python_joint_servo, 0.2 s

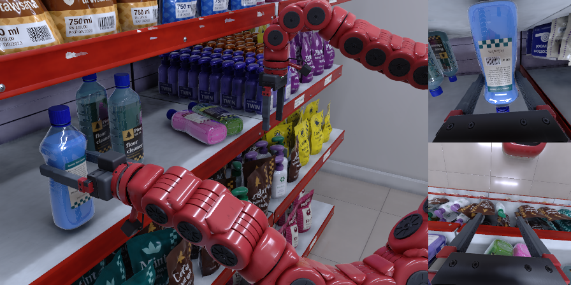R joints 50 35 -29 5 16 -40 14, 660 -209 58, 0 0 -100, 0 100 0, 80. L joints 11 14 17 22 53 -13 -17, 809 371 136, 100 0 -1, 0 100 0, 68. Torso joints 591. Camera 237 811 467, 47 -79 -40, -86 -52 0
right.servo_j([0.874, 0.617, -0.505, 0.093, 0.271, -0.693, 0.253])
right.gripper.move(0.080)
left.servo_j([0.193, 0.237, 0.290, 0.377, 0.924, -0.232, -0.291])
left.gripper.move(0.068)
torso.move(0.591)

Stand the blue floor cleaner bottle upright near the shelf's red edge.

right.servo_j([0.877, 0.616, -0.506, 0.094, 0.270, -0.693, 0.253])
left.servo_j([0.192, 0.231, 0.286, 0.374, 0.927, -0.223, -0.309])
left.gripper.move(0.058)
